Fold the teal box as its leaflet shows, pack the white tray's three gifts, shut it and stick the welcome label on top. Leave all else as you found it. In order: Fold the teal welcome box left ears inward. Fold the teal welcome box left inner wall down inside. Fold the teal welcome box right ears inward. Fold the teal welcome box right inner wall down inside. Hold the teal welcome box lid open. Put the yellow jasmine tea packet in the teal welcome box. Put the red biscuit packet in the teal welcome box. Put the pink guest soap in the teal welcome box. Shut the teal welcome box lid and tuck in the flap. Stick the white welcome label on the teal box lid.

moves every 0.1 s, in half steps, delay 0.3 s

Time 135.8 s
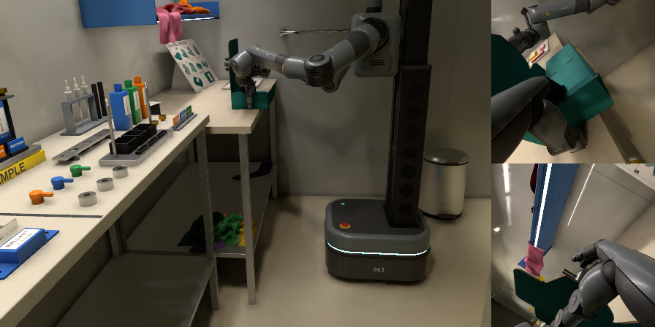C520 R491554766491481402401494510096t517487622i529605624m506607624r482607621e606588789 L504593697501600506489506401042t516482624i526424624m506424624r485424621e562549611

hold
L500498500
R500502508 L500488500
R502504520 L500472500
R504508539 L501454497
R507512556 L501436497
R508516567505498503500 L499432490502500499500
R507518571512496505500 L498440482504502499500
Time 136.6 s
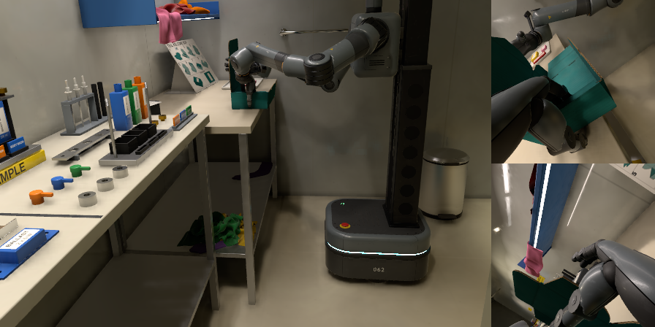C520 R491555769491481402401494510096t517487622i529605624m506607624r482607621e606587789 L504589697501600506489506401042t516482624i526424624m506424624r485424621e562548611

R508516560521494506500 L497466476504502499500
R507508544533488511500 L495490476
R508502531541484517500 L497510484502500499500
R508498525545482517500 L500520492
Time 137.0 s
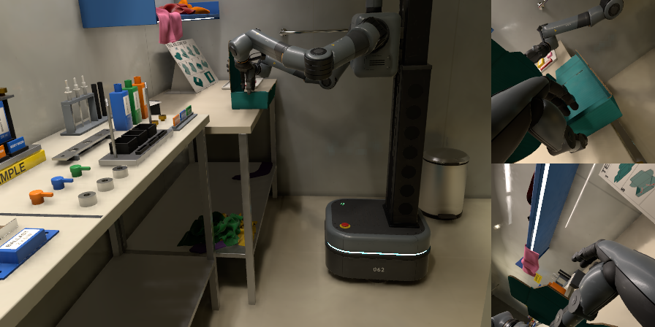C520 R493559783494486401401491508096t517487622i529605624m506607624r482607621e604584794 L504576695501600507488508401042t516482624i526424624m506424624r485424621e561544609

R508498520547482517500 L499524498
R508496520547484517500 L500524500
R506500519547484517500 L499528498
R506500519547482517500 L499530498m500499502
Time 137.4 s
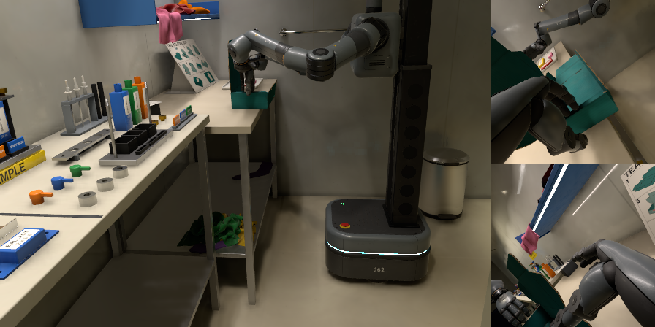C520 R495560790505517402402480491096t517487622i529605624m506607624r482607621e598575803 L504577692501600509488509401041t516482624i526424624m506424624r485424621e563544607

R505502517547482517500 L499530498
R503502518547482517500 Li500499501
R503502518547482517500 Lm500498503
R505502517547482517500 L499530496
